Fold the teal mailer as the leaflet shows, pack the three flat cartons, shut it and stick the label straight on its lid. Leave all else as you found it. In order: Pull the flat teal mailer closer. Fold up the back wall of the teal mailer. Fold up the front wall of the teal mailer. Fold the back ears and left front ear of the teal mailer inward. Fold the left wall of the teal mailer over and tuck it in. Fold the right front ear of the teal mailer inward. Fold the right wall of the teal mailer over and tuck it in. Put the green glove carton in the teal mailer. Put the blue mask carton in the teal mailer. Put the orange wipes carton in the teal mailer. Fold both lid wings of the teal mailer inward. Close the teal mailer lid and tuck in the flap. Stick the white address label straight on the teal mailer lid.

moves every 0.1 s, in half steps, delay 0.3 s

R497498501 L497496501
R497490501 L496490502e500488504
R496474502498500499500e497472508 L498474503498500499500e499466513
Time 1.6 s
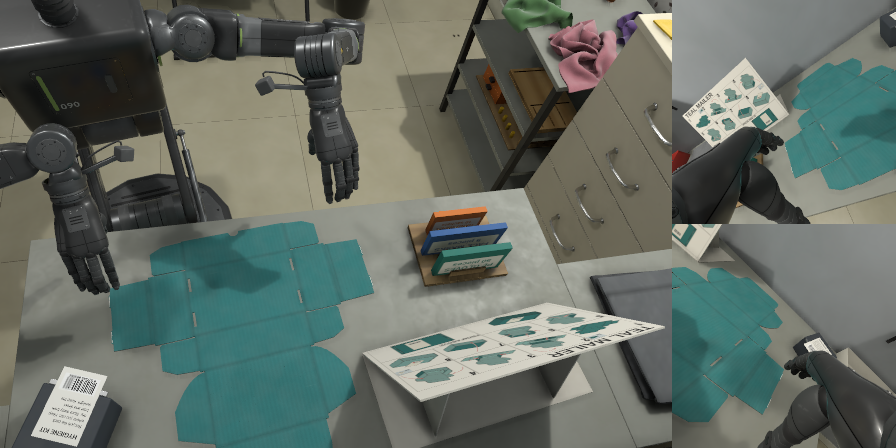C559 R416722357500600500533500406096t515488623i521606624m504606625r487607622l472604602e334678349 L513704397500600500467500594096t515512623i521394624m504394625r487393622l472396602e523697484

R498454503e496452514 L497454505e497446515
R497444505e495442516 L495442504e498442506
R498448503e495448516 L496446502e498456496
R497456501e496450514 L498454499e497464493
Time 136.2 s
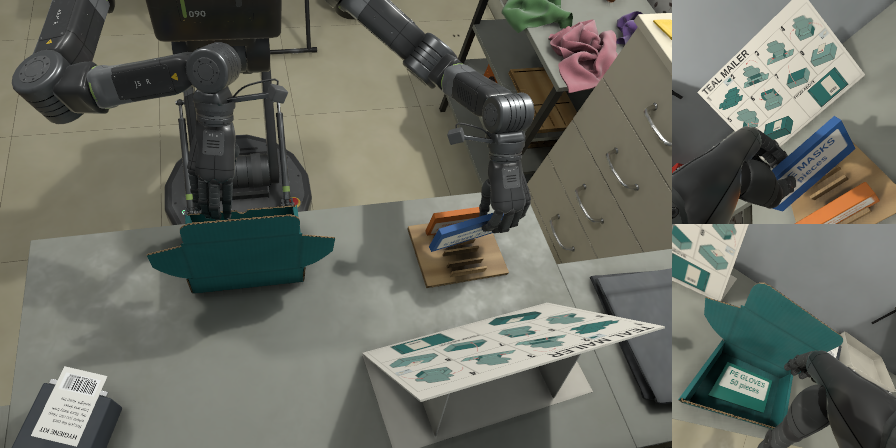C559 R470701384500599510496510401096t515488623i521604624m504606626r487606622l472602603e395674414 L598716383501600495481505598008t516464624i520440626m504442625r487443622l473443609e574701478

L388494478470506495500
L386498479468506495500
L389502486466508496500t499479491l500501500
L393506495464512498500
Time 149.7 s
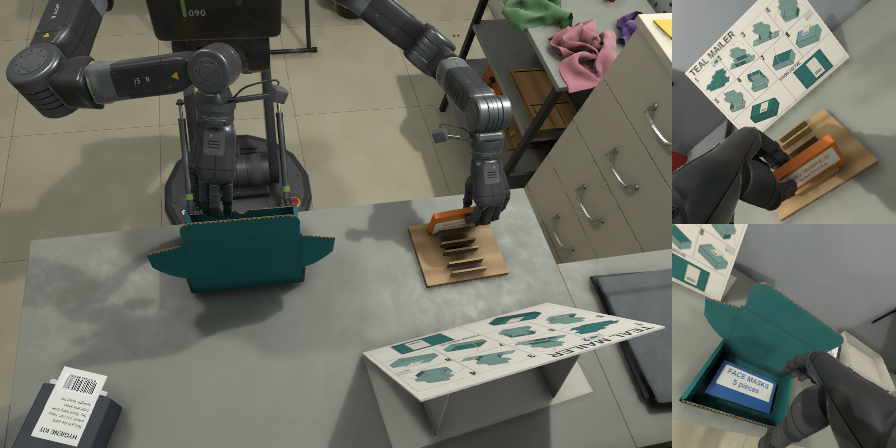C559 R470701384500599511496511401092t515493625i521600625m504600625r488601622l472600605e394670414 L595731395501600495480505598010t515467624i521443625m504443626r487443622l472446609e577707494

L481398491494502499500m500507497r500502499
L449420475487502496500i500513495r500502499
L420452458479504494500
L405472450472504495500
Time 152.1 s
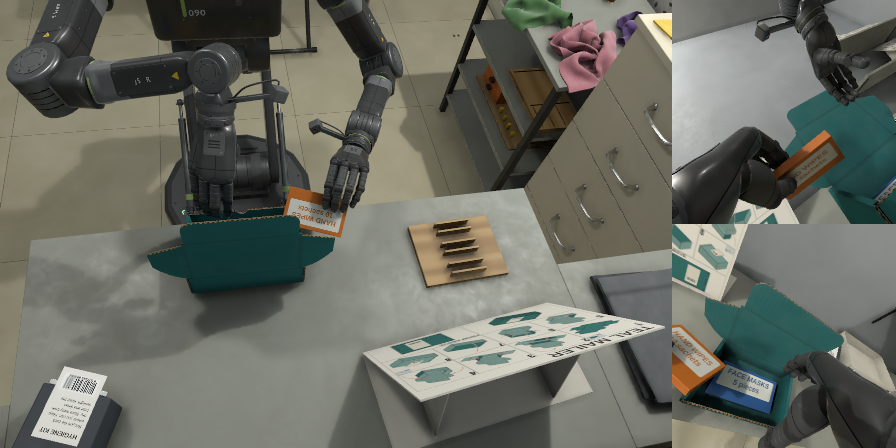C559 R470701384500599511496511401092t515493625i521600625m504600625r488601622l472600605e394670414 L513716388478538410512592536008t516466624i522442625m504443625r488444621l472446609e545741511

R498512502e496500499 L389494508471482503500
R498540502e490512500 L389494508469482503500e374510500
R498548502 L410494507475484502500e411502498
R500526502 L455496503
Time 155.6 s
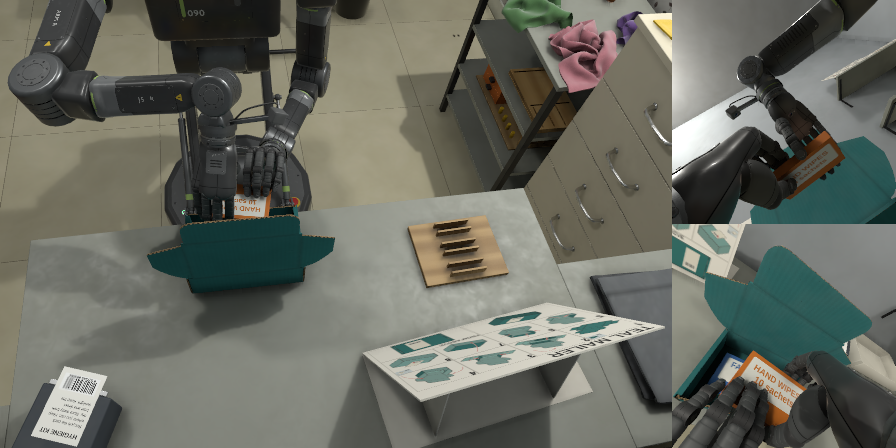C559 R469714384500599511496511401069t515504625i521588626m504588625r487589622l472585610e393676414 L480713390494504400508600504009t516467625i522442625m504443625r487444621l472446609e508751511

Lt500505500i500495500m500493500r500493500l500493500
Lt500510500i500490500m500489500r500488500l500488501
Lt500507500i500490500m500490500
Lr500493500l500490500
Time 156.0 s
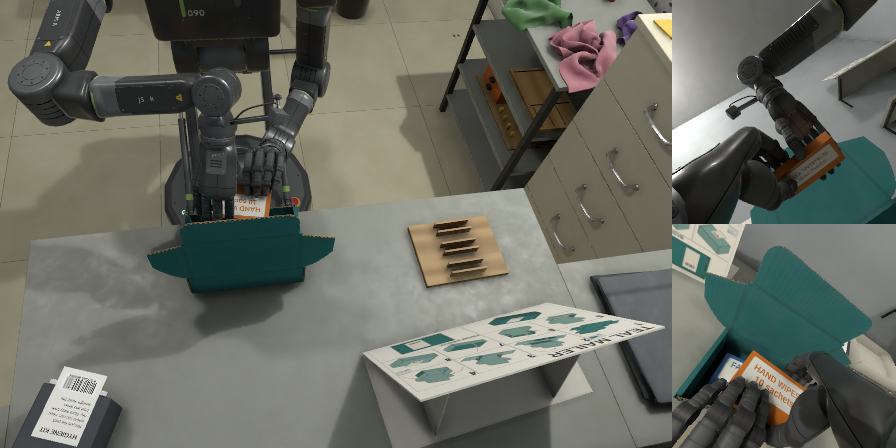C559 R469714384500599511496511401069t515504625i521588626m504588625r487589622l472585610e393676414 L480713390494504400508600504014t516469625i522440625m504441625r487441621l472443609e508751511

Li499498500l500493500
Lt499500500
hold
hold
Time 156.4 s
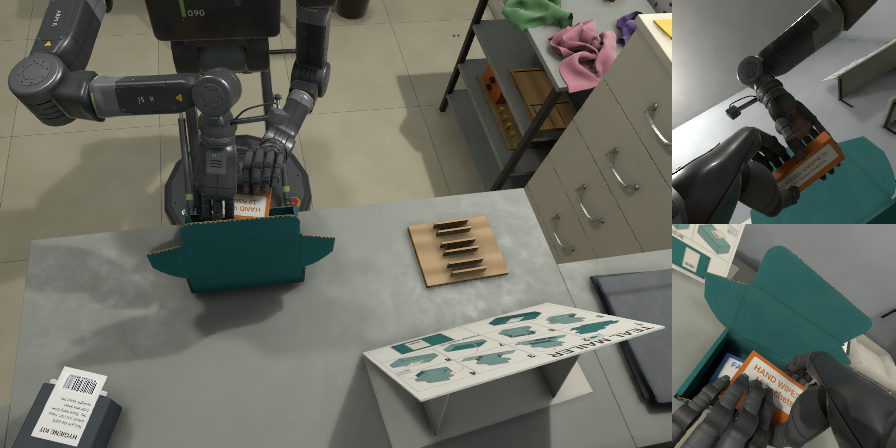C559 R469714384500599511496511401069t515504625i521588626m504588625r487589622l472585610e393676414 L480713390494504400508600504033t516477625i522429625m504429625r487430621l472431610e508751511

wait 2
L503498507
L514496527
L529494547
L553496549508504499500
R502502500498498500500 L574498532516508499500
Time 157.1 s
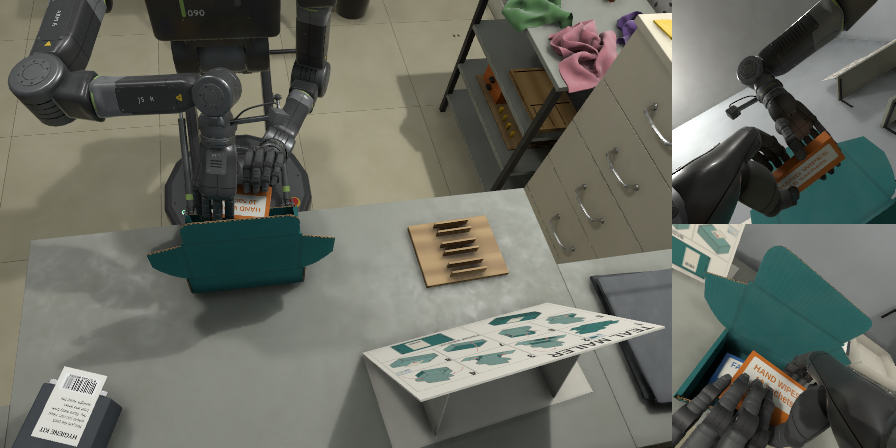C559 R469714384500599511496511401069t515504625i521588626m504588625r487589622l472585610e393676414 L480713390494504400508600504034t515478625i521429625m504429625r487428621l472426610e509751513

R507528481492490499500 L590500505525514498500
R510560463488480500500 L601502480531516499500
R512578453486476500500 L605504467535518500500
R511582459486478500500e491536507 L603506464535518500500
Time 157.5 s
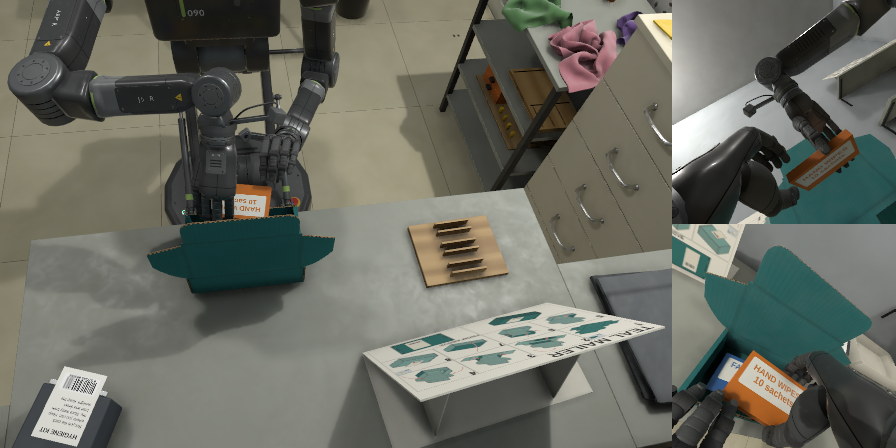C559 R469714384501599510496510401069t515504625i521588626m504588625r487589622l472585610e392676414 L489713398491510401509599509034t515478625i521429625m504429625r487428621l472426610e517750520

R506580475490486498500e493534507 L599504466535518500500
R502576490 L593500467534516502500
R498560500 L576496468536514506500
R498538502 L558492469535512512500
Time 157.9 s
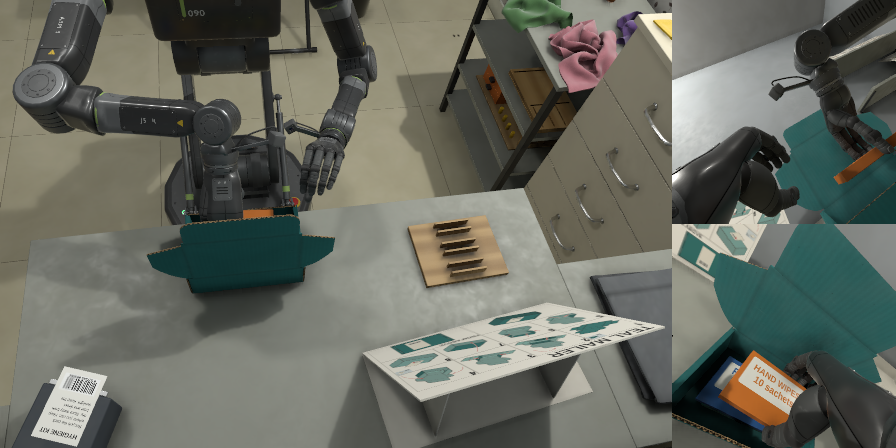C559 R472730375499600501512501401069t515504625i521588626m504588625r487589622l472585610e391684415 L512716392478534409512594532034t515478625i521429625m504429625r487428621l472426610e550738515

R498516502 L535488473534510518500
L518486475531508521500
Rt502523498i499488499r501497500 L504482474531506523500
L500482474531504523500
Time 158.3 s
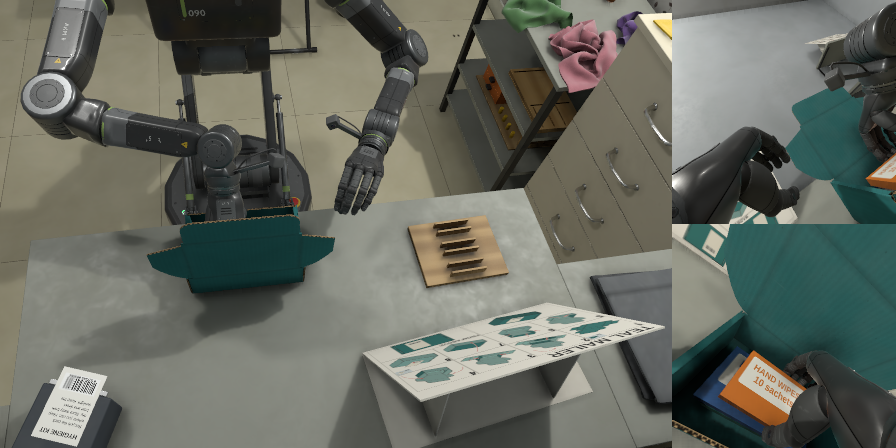C559 R472741374500600500513500401069t515504625i521588626m504588625r487589622l472585610e391689416 L526716385466553422511584552034t515478625i521429625m504429625r487428621l472426610e571719507

L498482475530504525500
L500484476528504525500e506478463
L500484476528504525500
L498484475528504525500
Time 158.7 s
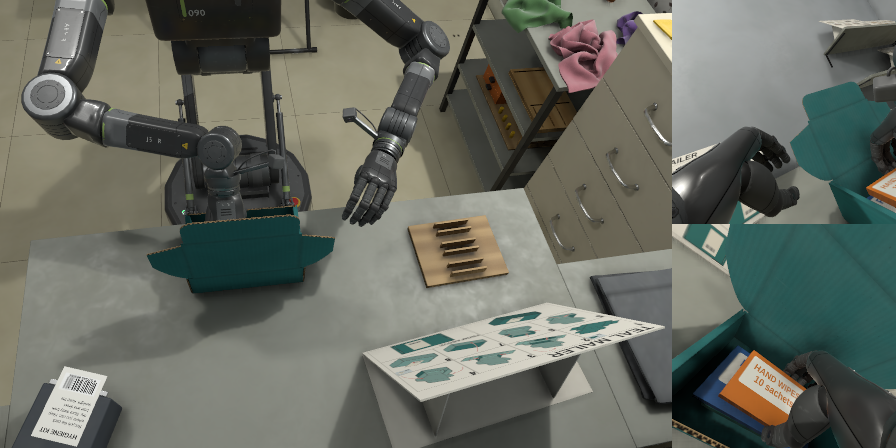C559 R472741374500600500513500401069t516504624i521588625m504588625r488588622l472585610e391689416 L527714380454562437501572570034t515478625i521429625m504429625r487428621l472426610e576710499

L500482476530504525500
L498484475531504523500
Rt500523499 L498482475530504525500
L498484475528504525500
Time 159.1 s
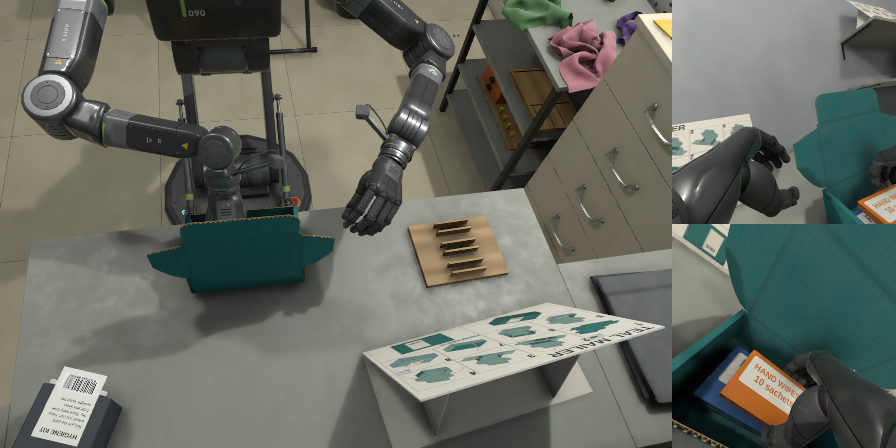C559 R472741374500600499513499401069t517504624i521588625m504588625r488588622l472585610e391689416 L527711376442564449492558581034t515478625i521429625m504429625r487428621l472426610e576708493

L500484476528504525500
L498486475529504523500
L498484475528504525500
L498486475530504525500
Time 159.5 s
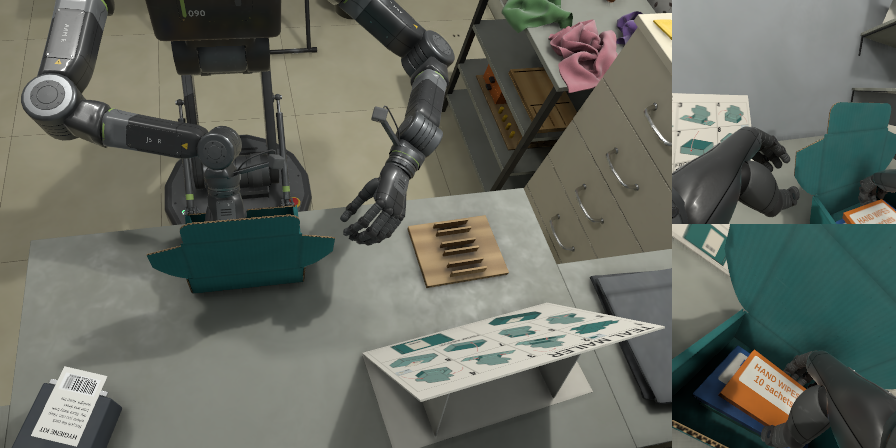C559 R472741374500600499513499401069t516504625i521588625m504588625r488588622l472585610e391689416 L526708371428561467486535593034t515478625i521429625m504429625r487428621l472426610e573706483

L500486476530504525500
L498486475529504523500
L496490485518504515500
L497494495
